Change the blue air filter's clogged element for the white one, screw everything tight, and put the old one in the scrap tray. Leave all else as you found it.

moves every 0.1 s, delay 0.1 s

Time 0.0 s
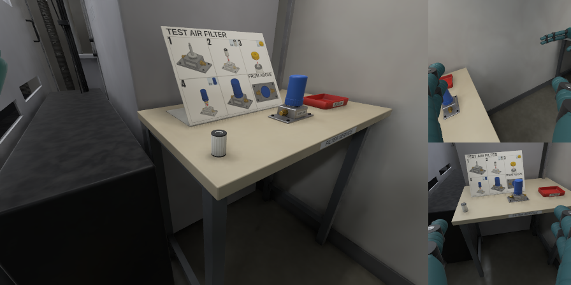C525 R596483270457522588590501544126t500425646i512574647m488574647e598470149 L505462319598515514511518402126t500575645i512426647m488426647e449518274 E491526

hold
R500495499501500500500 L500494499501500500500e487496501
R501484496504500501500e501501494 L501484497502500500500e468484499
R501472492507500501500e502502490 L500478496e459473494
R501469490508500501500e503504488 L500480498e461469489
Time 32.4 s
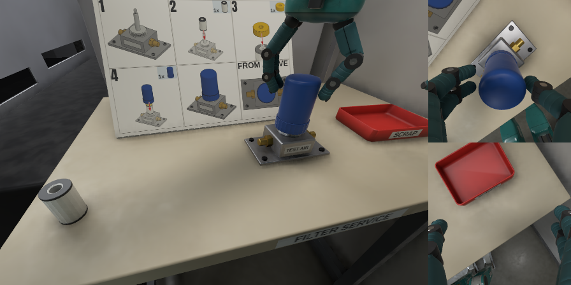C536 R598522309512593535595500468126t500425646i512574647m488574647e631496233 L534527323500600500575500434058t500539645i512463646m488463647e476487279 E500535

L500500500500554500500
L500500500500555500500
L500500500500554500500
L500499500500554500500
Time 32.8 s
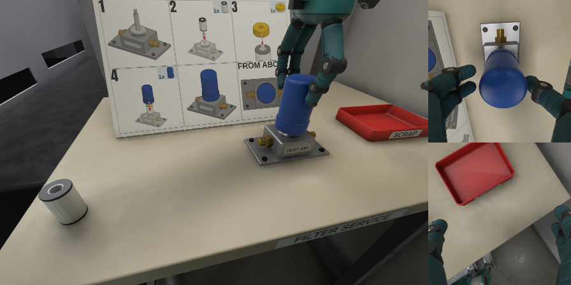C536 R598522309512593535595500468126t500425646i512574647m488574647e631496233 L534527323500600500502500400059t500539645i512463646m488463647e474484281 E500535

L500500500500554500500
L499500500500554500500
L500500500500554500500
L500500500501555500500
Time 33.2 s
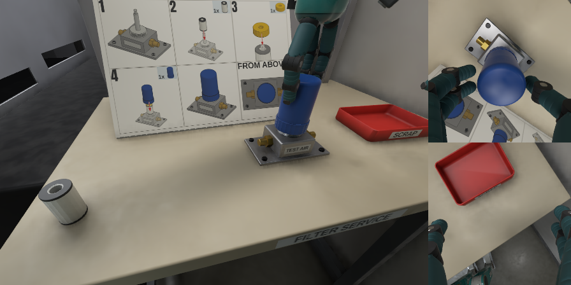C536 R598522309512593535595500468126t500425646i512574647m488574647e631496233 L534527323500600500428500431059t500539645i512463646m488463647e473482282 E500535

L500500500501554500500
L500500500500554500500
L500500500500554501500e498491503
L500500500500554501500
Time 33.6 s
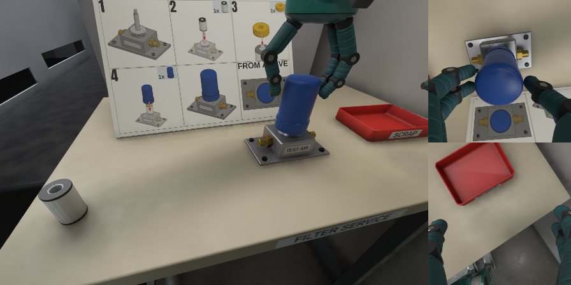C536 R598522309512593535595500468126t500425646i512574647m488574647e631496233 L534527323500600500400500507059t500539645i512463646m488463647e472480283 E500535

L500500500500554500500t500499500i500501500m500501500
L500500500500554500500t500493500i500505500m500505500
L500499500500554500500t500495500
L500499500500554500500t500495500m500505500
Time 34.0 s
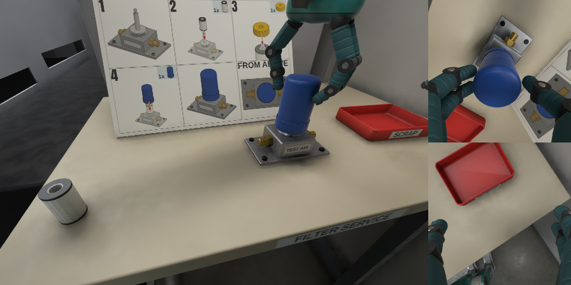C536 R598522309512593535595500468126t500425646i512574647m488574647e631496233 L534527323500600500438500578053t500535645i512466646m488465647e471477284 E500535

L500500500500547500500t500495500i500500501m500505500
L499501501500526500500i500499500m500501500
L499501501500508500500t500496499i500504499m500504499
Lt500488497i500512498m500512498
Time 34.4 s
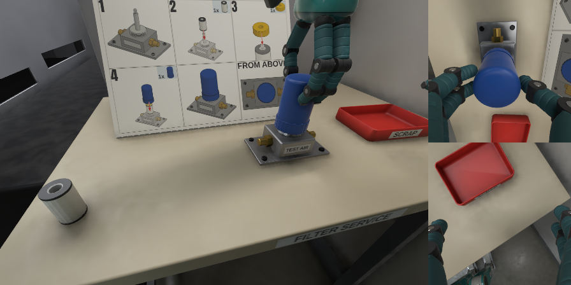C536 R598522309512593535595500468126t500425646i512574647m488574647e631496234 L534527323500600500487500599048t500531645i512465647m488466647e470476284 E500535

Lt500480493i500519496m500519495
L500500500500493500500t500479493i500519496m500520495
L500500500500473500500t500478493i500520496m500521495
L500499500500455500500
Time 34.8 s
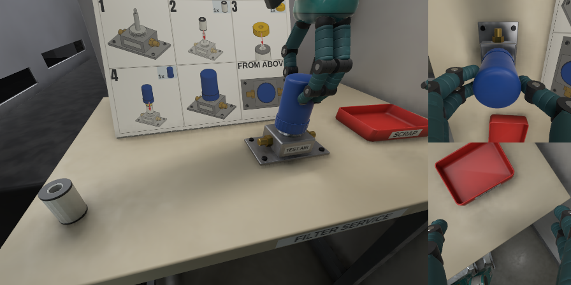C536 R598522309512593535595500468126t500425646i512574647m488574647e631496234 L534527323500600500478500597044t500529645i512468646m488468646e470476284 E500535

L500499501500448500500
L500499501500447500500i500519495e500501499
L500499501500446500500
L501499502500447500500
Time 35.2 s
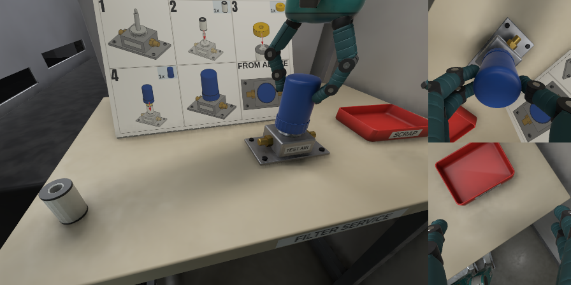C536 R598521309512593535595500468126t500425646i512574647m488574647e631496234 L534527322500600500415500553043t500529645i512468647m488469646e471478284 E500535

L501500502500447500500
L501499502501447500500
L501499503501446500500
L501500503500446500500
